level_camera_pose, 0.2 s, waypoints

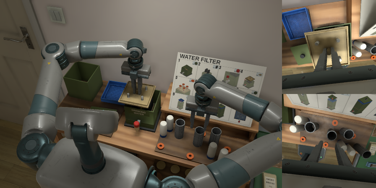R 217 995 744, 1 100 0, 96 0 -30, 46. L -58 966 944, -1 100 0, 96 1 -29, 15. Base. Camera 1175, -3 72 69, 100 4 0
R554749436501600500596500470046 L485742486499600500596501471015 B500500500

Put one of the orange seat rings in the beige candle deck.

R555749436500600500596500471046 L492744486500600500596500471000 B500499500
